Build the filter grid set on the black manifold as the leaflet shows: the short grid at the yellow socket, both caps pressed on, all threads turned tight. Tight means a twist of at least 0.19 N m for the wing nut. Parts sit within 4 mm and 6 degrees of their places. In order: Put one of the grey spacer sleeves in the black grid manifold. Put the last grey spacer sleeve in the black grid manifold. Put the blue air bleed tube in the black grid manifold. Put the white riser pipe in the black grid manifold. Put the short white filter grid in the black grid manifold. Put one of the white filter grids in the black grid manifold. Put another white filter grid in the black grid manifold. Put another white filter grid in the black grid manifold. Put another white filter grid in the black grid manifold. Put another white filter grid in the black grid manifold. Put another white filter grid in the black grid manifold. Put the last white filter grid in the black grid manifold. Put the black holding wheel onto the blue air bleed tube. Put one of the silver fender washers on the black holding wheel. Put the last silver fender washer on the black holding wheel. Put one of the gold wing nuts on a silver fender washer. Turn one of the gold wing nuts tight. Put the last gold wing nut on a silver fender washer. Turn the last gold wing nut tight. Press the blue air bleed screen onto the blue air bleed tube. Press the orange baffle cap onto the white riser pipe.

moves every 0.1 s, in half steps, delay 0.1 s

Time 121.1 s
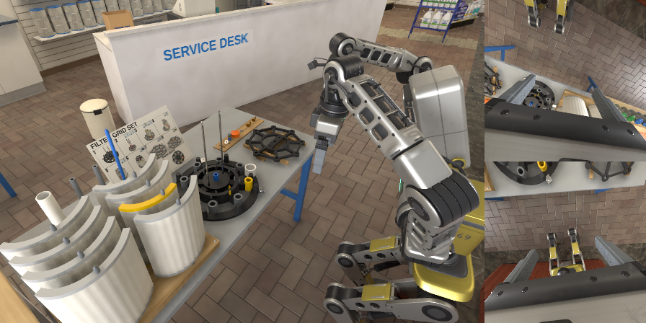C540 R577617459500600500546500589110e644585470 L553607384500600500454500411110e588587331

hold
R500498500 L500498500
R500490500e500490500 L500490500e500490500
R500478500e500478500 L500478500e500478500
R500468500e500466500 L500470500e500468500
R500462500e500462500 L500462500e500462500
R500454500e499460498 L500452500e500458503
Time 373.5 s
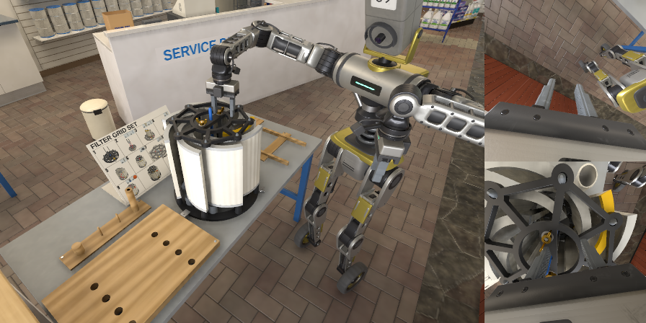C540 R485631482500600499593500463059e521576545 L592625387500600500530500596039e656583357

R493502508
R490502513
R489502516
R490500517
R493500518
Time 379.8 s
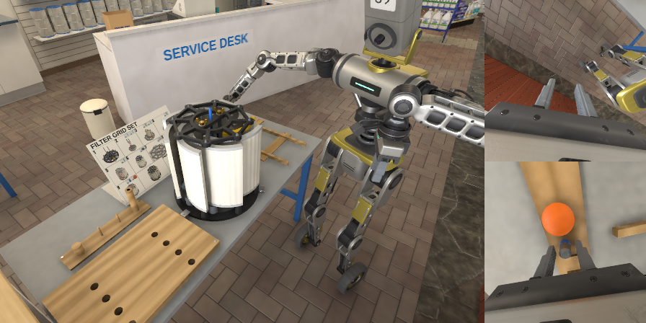C540 R485723575501600500580499440038e532613569 L592625387500600500530500596039e656584357

R498504501
hold
hold
R500500500500500500462
hold
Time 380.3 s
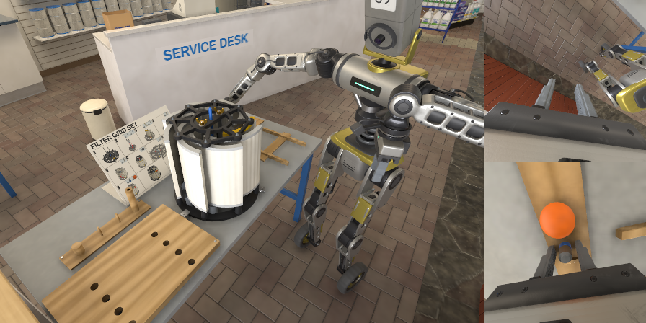C540 R485725575501600500580500440038e532615568 L592625387500600500530500596039e656584357

hold
hold
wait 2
R500476500
R500448497e519462536
R501424492e536454551
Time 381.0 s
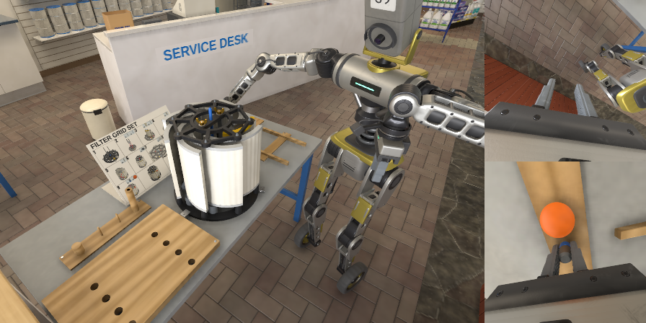C540 R485723575500600500580500440021e532613569 L592625387500600500530500596039e656584358

R500408483e541452552
R496398471
R496396461
R496394458500502500500
R496394458
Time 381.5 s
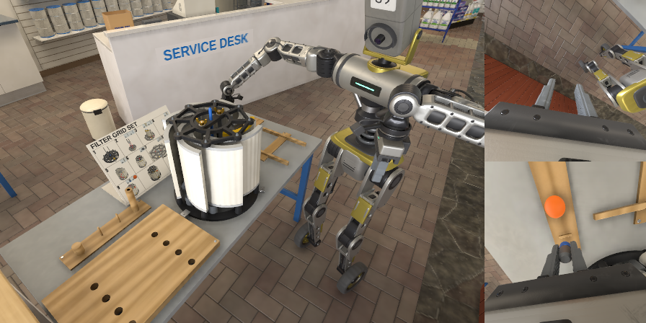C540 R485697569500600500580500440021e543602582 L592625387500600500530500596039e656584357

R498394457
R499396456
R500396453
R499398448
R499400446
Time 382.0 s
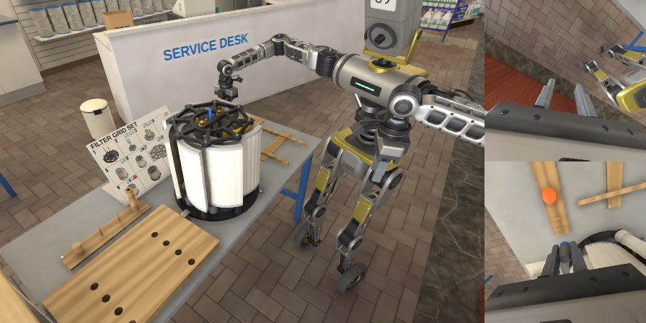C540 R484667557499600500579501439021e549599586 L592625387500600500530500596039e656584357

R500400443
R499404438
R499410436
R498422437499498498500
R496438441e462478466 Le498500501
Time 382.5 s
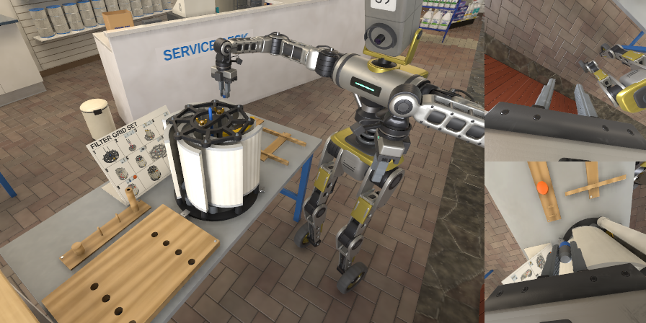C540 R483640541499600500579500439021e542597581 L592625387500600500530500596039e656584357

R493456450e470476470
R492468456500500500500
R491470442
R486460418
R483460400
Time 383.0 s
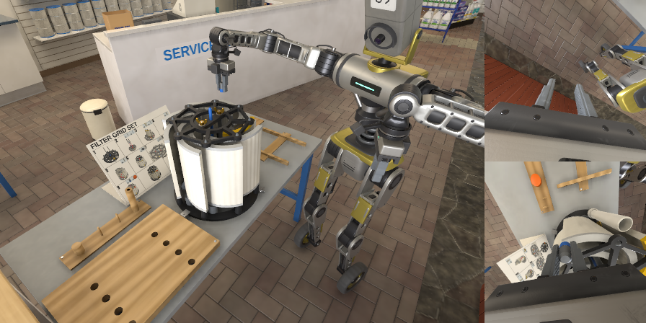C540 R482627526500600500580500440021e533592572 L592625387500600500530500596039e656584357

R482466393
R481472392
R480476393
R482482396
R485490406
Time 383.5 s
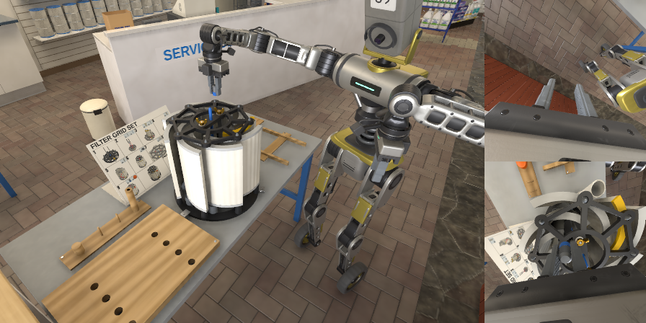C540 R476618497501600500580499440021e521584549 L592625387500600500530500596039e656584357

R488500434
R492508463
R496508485
hold
hold
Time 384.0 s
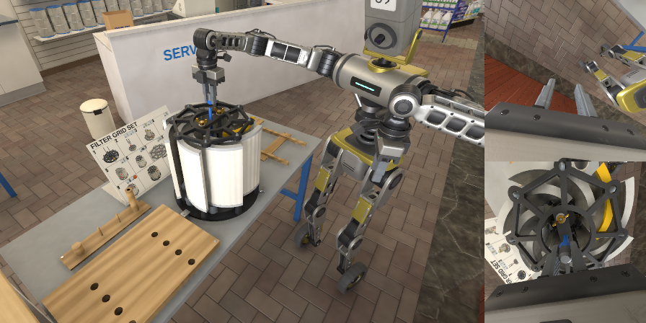C540 R474618481500600500580500440021e517583535 L592625387500600500530500596039e656584357

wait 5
R499504498
R498508497
R496508495
R498506497
R498506497503500500500
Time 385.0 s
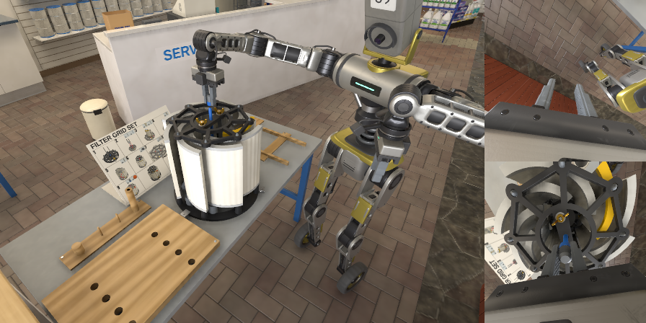C540 R473619480500600500580500440021e517583534 L592625387500600500530500596039e656584357

R498508497
R499510498
R500512500e502500506
R500512503e501498504
R500510500
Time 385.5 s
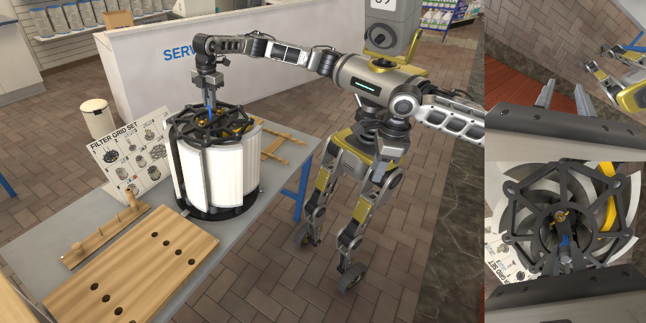C540 R473622480500600501580501440021e517583534 L592625387500600500530500596039e656584357

R500510500
R500512500
R498512501
R500512500
R500512500
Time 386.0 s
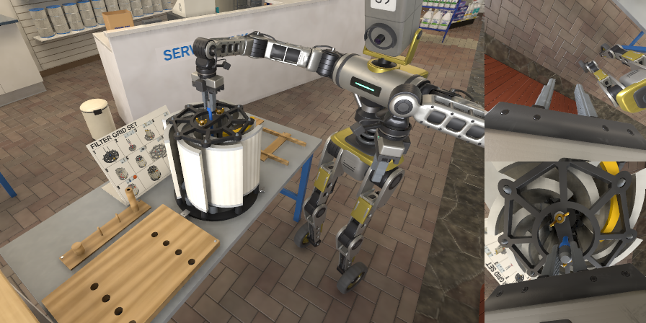C540 R473624480500600501580501440021e517584534 L592625387500600500530500596039e656584358

R500514500
R498518501
R498524501
R500528503
R497500502500500500500
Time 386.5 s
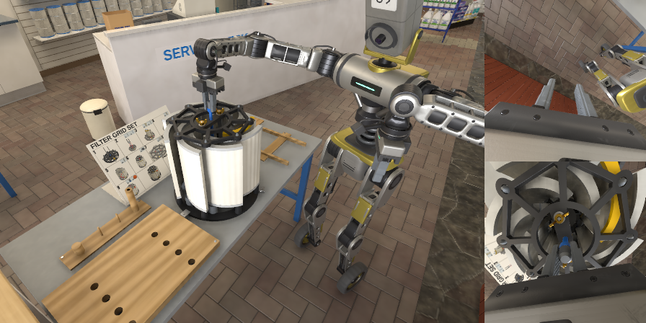C540 R473625479499600500580501440021e517585535 L592625387500600500530500596039e656584357

R496500501
hold
hold
hold
hold
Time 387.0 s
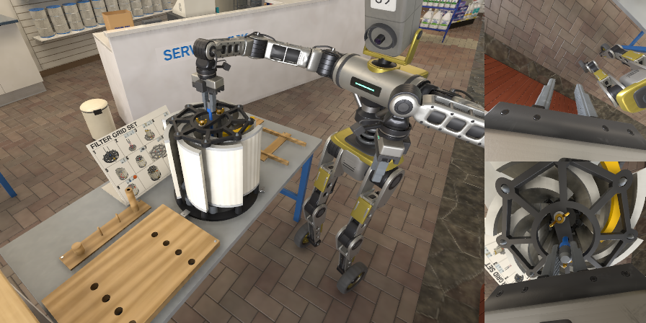C540 R473625480500600500580500440021e517585535 L592625387500600500530500596039e656584358

R500502500502500499513
hold
R498500501
hold
R501490502
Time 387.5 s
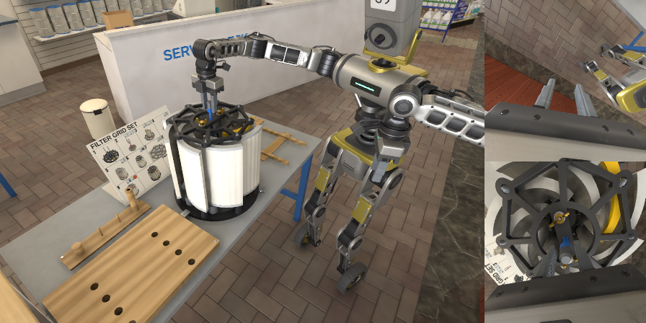C540 R473626480501600501580500440034e517585534 L592625387500600500530500596039e656584357

R500466500
R502450503
R508452511
R515468524500504500503
R520490540500506500500
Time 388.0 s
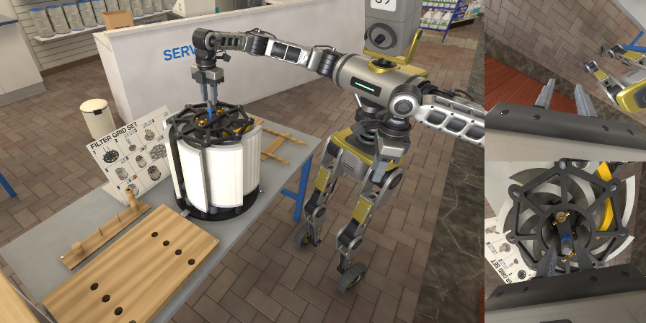C540 R473618480500600501580500440034e517581534 L592625387500600500530500596039e656584357

R524508559500508500504
R529518586500510500500
R531524604500512500503
R526528611499514498500
R521532612499514498503
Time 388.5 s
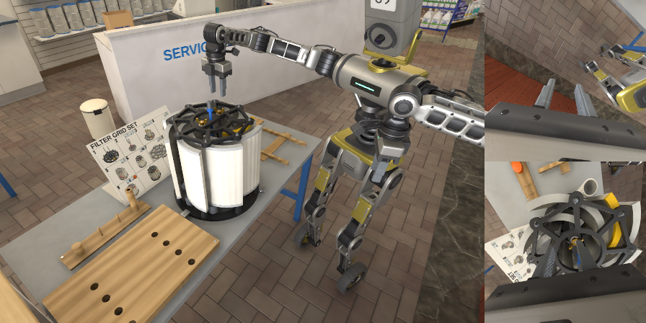C540 R481618500499600501574501433042e523585555 L592625387500600500530500596039e656584357

R520536613500514500500
R517540610500512500503
R515550604497512502500
R512562599496512508503
R510572593494512512500
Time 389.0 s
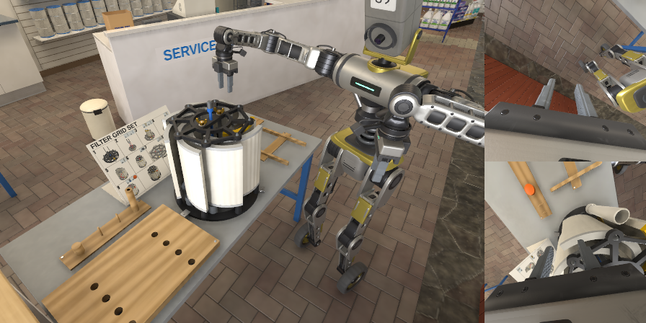C540 R485628528499600499566500425048e538594578 L592625387500600500530500596039e656584357

R508578587491512514503
R507582580489510518500e585528546
R507576570490508517500e576528535
R505562554494508509500e551514522
R504554542496506505504e531502512
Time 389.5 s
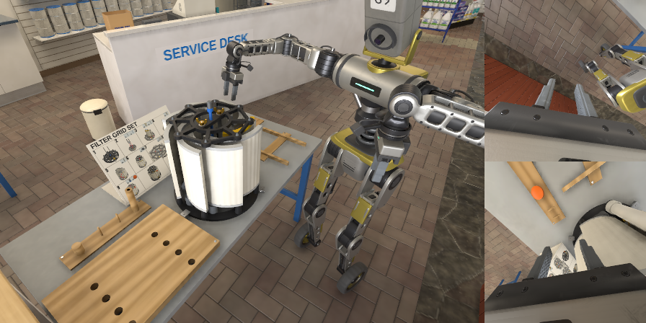C540 R488651554484598491557502418054e561602592 L592625387500600500530500596039e656584358

R506554538498504501500e523508508
R507562542499504498503
R508580551499506498500
R510596557498506501503
R509604556498506501500
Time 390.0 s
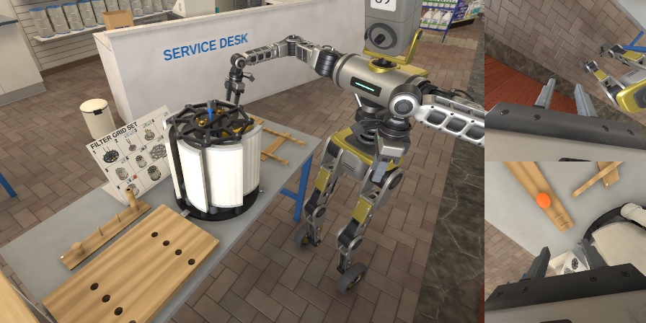C540 R490669566483598490553501415061e567603595 L592625387500600500530500596039e656584357

R510606553500506500503e489508496
R510606547500504500500e473506490
R508602541498504501503e452490483
R506592535e439486476
R507584530500502500500e430494467
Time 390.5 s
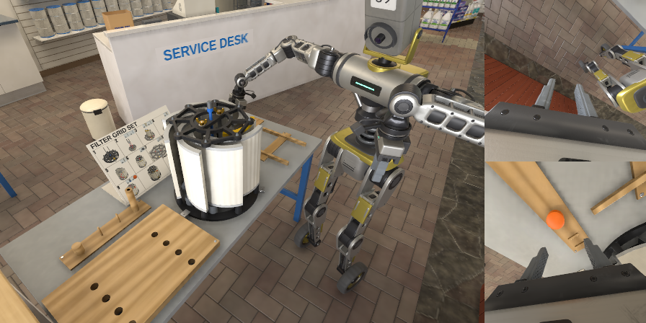C540 R492695579482598490549500413070e561603592 L592625387500600500530500596039e656583357

R503568520
R500554510
R498532504
R500514500
R499502498500502500500
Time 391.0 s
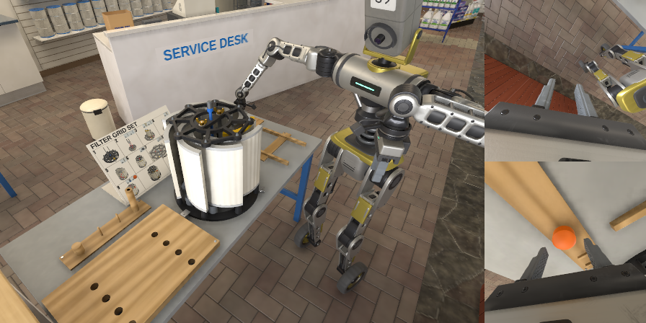C540 R494715585482598490548500412070e545603583 L592625387500600500530500596039e656584357

hold
hold
hold
hold
R497516500500500500497
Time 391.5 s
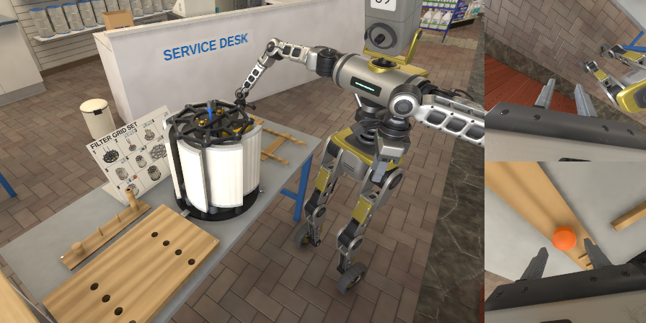C540 R493716585482598490547500412070e544603583 L592625387500600500530500596039e656584357

R496534498500500500496
R496538498e476528475
R498532501e490530487
R501522502
R500512500
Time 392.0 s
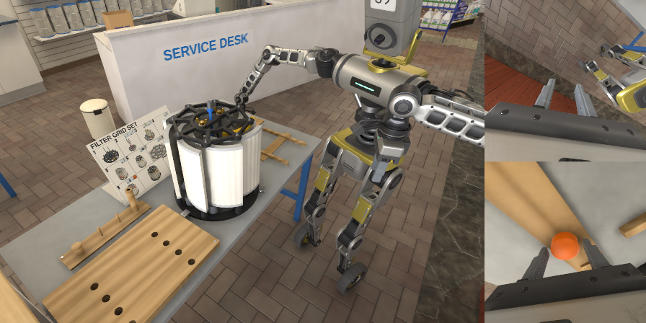C540 R493724585482598490547500412066e539608578 L592625387500600500530500596039e656584358

R499504498
hold
hold
R500500500501500502460
R500500500500500500460
